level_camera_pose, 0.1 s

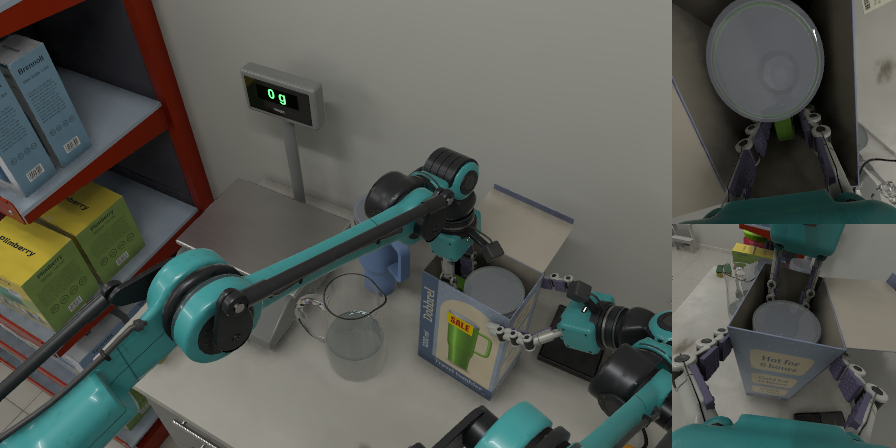R 228 838 577, -70 42 58, 64 0 77, 111. L 158 868 634, 12 99 -9, -64 1 -77, 39. Camera 1073, -5 73 68, 100 7 0
R557710394430542558564500577111 L540717408512599491436501423039

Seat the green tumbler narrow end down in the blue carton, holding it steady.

R557710394430542557563500578116 L539714409511599491436500423039
